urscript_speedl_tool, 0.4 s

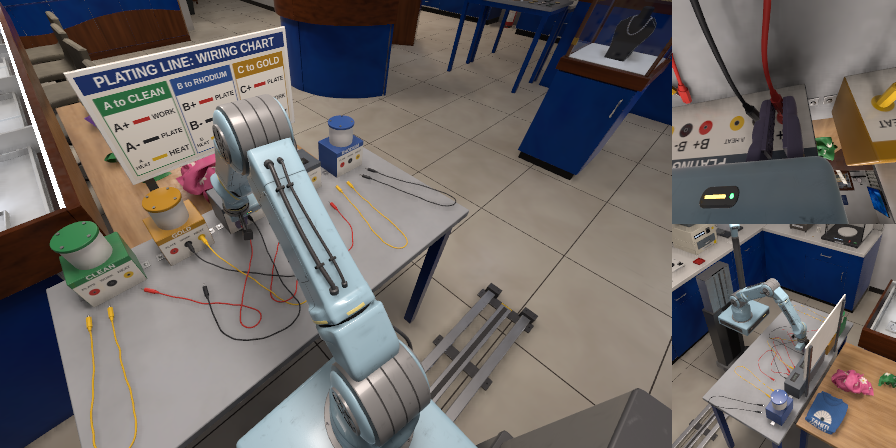R -290 654 623, -17 96 21, -75 1 -66, 10. Base. Camera 714, 0 73 69, 100 0 0

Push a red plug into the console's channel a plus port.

speedl(in_tool([-0.023, -0.003, 0.006, 0.00, 0.00, 0.00]), a=5)
rq_move(255)
set_base([0.000, 0.000, 0.000])
